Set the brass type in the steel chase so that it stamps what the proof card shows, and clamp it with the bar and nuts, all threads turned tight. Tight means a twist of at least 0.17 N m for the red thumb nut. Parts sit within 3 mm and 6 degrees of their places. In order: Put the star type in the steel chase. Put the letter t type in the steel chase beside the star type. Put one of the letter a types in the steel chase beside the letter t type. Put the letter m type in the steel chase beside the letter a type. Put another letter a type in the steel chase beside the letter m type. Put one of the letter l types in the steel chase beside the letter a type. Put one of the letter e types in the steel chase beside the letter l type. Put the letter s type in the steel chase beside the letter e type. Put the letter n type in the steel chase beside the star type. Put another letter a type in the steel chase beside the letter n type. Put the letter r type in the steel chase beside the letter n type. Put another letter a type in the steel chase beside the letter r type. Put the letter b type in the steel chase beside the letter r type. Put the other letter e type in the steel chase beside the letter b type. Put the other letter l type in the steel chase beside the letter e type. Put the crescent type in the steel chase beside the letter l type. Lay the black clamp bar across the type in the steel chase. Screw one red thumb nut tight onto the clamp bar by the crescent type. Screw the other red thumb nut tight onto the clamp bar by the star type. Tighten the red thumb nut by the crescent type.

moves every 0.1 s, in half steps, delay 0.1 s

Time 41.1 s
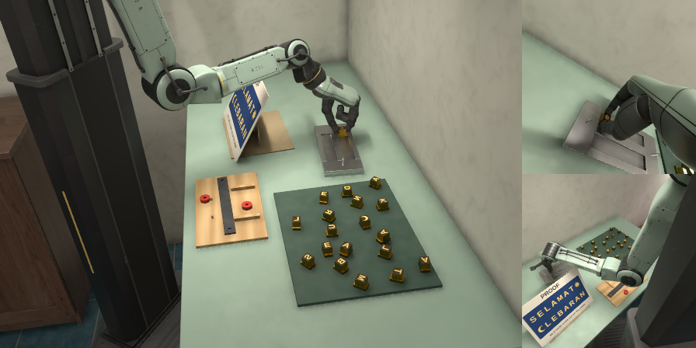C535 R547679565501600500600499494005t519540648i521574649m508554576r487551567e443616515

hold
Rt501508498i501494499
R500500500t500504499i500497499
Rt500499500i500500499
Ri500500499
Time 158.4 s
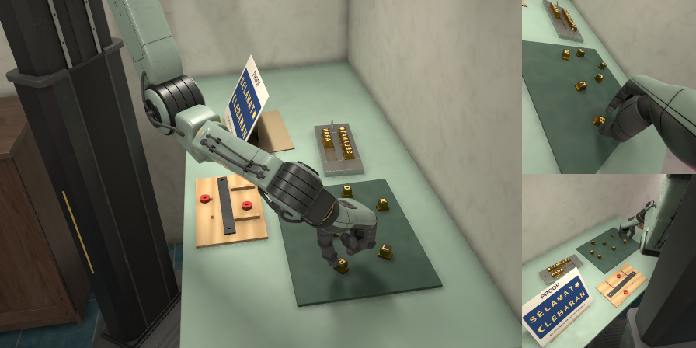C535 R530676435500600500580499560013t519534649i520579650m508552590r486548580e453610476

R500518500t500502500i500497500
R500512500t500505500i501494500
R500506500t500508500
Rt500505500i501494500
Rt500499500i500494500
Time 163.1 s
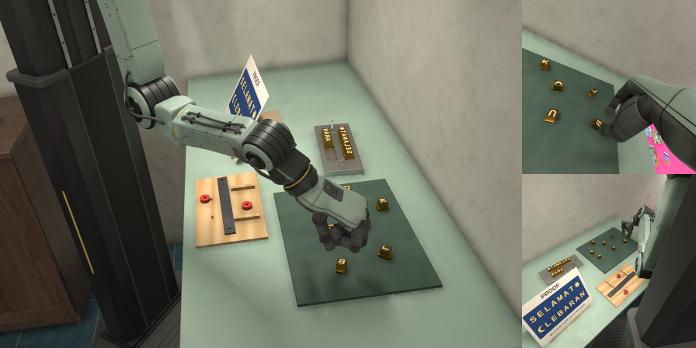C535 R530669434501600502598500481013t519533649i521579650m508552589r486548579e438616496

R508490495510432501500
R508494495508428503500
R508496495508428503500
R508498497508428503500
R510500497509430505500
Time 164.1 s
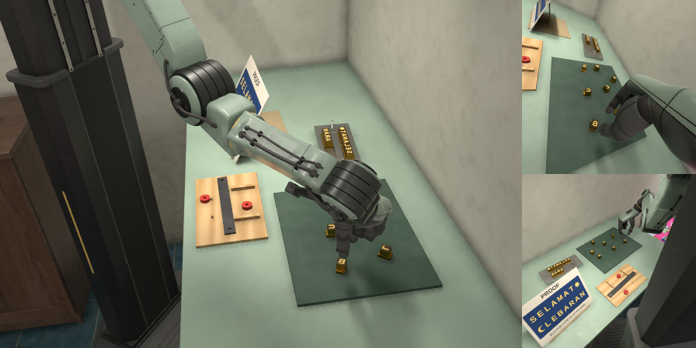C535 R534668433486599507551501586013t519533649i521579650m508552589r486548579e470598462

R502520500500482502500
R500520500500494500500
R498512500500498500500
R500502500
hold
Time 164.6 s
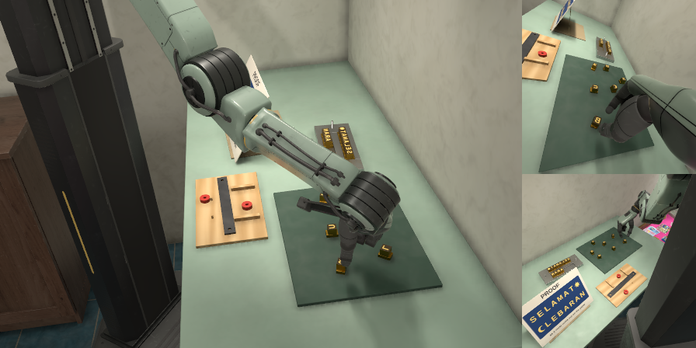C535 R534672433484599506539501592013t519533649i521579650m508552589r486548579e477591457

hold
R492508503
R485518508500498500500
R485522508
R490522505500498500500
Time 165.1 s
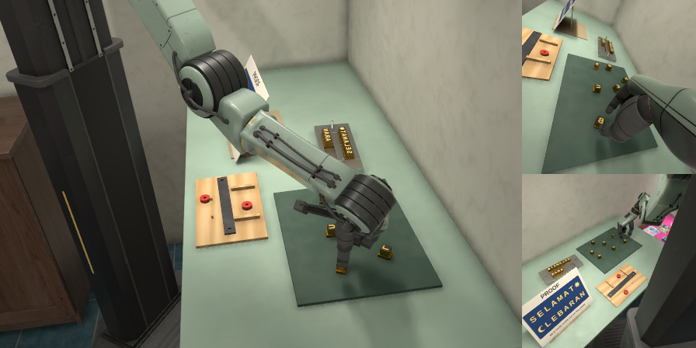C535 R532675434484599506539501592013t519533649i521579650m508552589r486548579e476592458

R494520503
R500516500t500503500i500497500
R500512500t500506500i500494500
R500506500i500494500
R500502500t501505500i501494500
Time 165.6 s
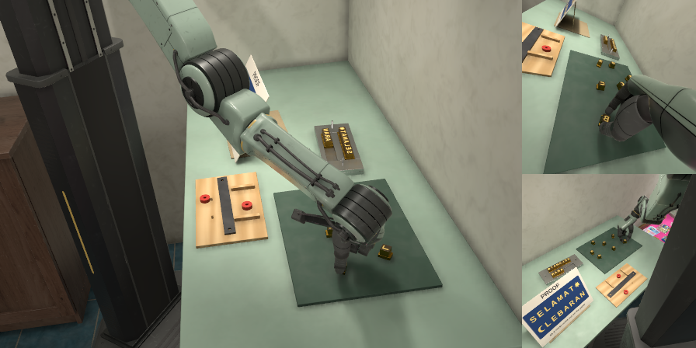C535 R531680435484598506538501592008t519537649i521575651m508552589r486548579e477591457

Rt500501499i500498499
Rt501505498i501494498m500500499r500500499
Rt501509497i502491497m500500496r500500496
R500500500t501511497i502490497
Rm500500496r500500496
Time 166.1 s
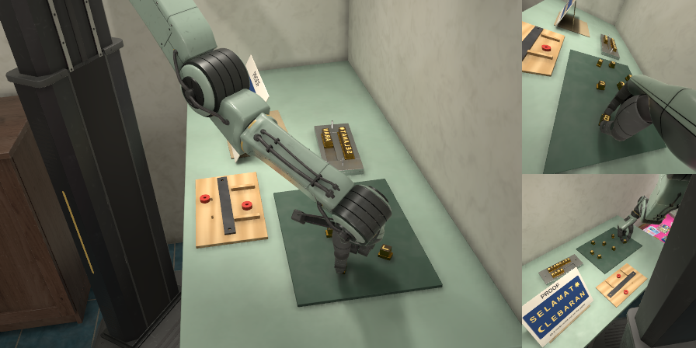C535 R531680435484599506538501592005t520539648i522572650m508553587r486549577e477591457

R500496500m500500496r500500497
R500484500m500500496r500500497
R500468502m500500496r500501497
R501458514500504500500
R501452528500510500500m500500496r500501497
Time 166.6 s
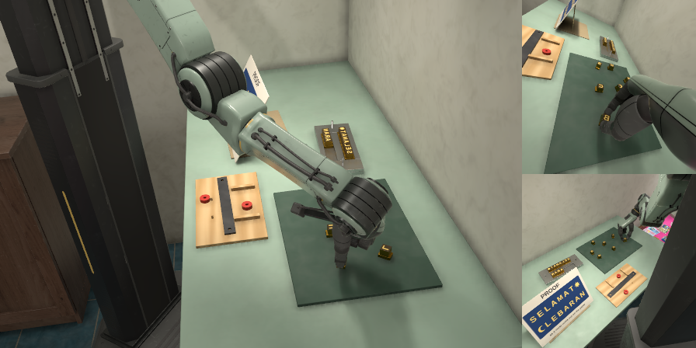C535 R531675435484599506539501592004t519539648i522572650m508553581r486549572e475593459

R501460546502516500500
R503474566504520500500m500500497r500501497
R504486580504524502500m500501498
R507492594504530500500
R509496610504536498500m500501499r500501499
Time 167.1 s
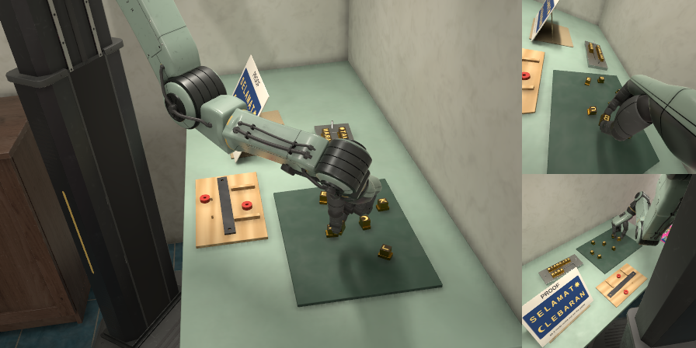C535 R532667452486599510555500583005t519539648i522572650m508553577r486551568e464605473

R506500618504538498500
R506500618504538498500
R506500618504538498500
R506500618504538498500
R506502618504538496500
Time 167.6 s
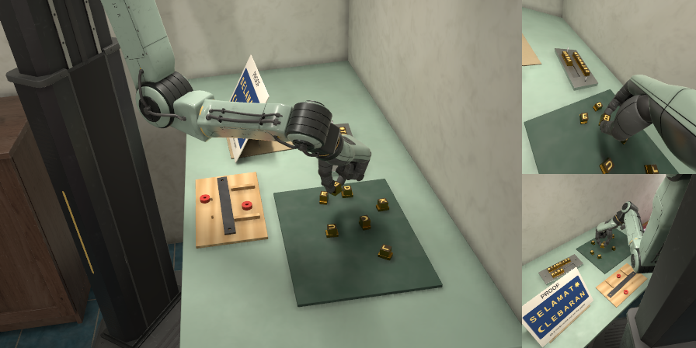C535 R533666484492598516581498559005t519539648i522572650m508554576r486551567e445615495

R506502618504538496500
R505500610504534496500
R506500598503530494500
R505500590501530494500
R504500584502528496500
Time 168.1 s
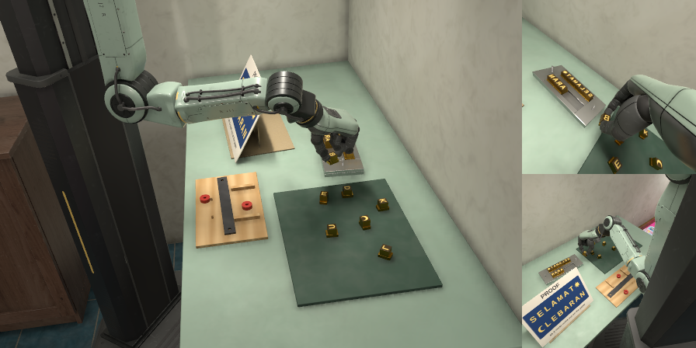C535 R534666514500598519595494530005t519539648i522572650m508554576r486551567e424617506

R504500580502526496500
R504502578502524496500
R504504578502524496500
R506506576502524498500t503509498
R505512566502520498500
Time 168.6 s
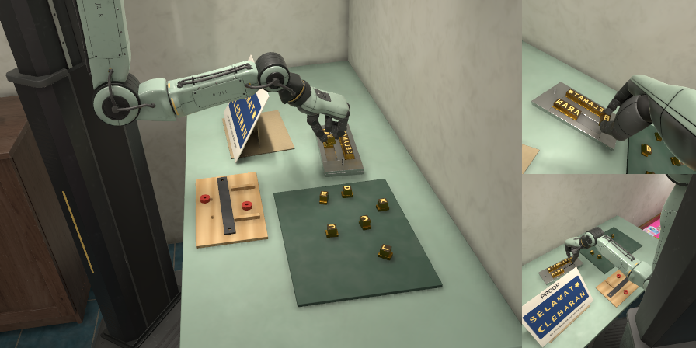C535 R535667536507598518600492506005t519539648i522572650m508554576r486551567e417616503

R503518554502516498500
R501522532502510498500
R501522514
hold
R500504500t500510497
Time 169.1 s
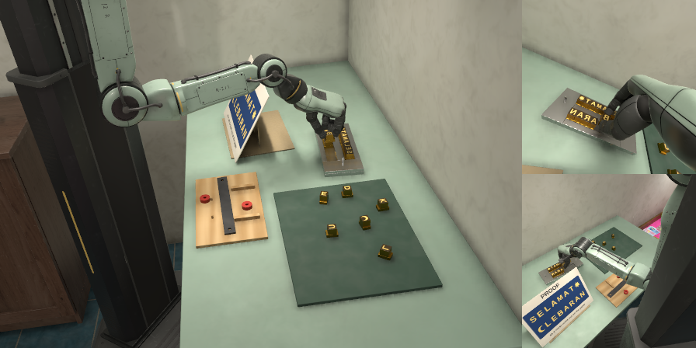C535 R536672546510598518599491495005t521539649i522572650m508554576r486551567e419617502

hold
hold
hold
R498502498
R498506496
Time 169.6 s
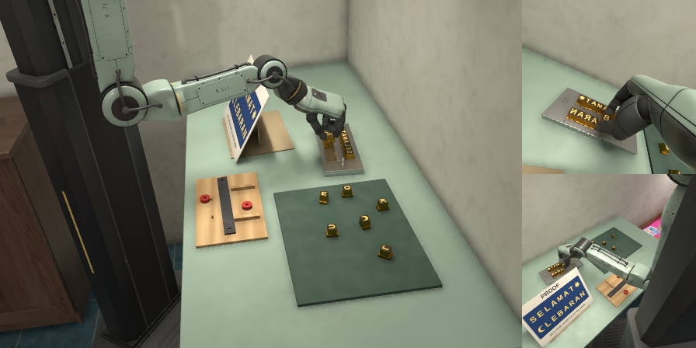C535 R536672546510598518599490495005t520539648i522572650m508554576r486551567e419617502

R498510498
R500510500
R500510502
R500510502
R500510500
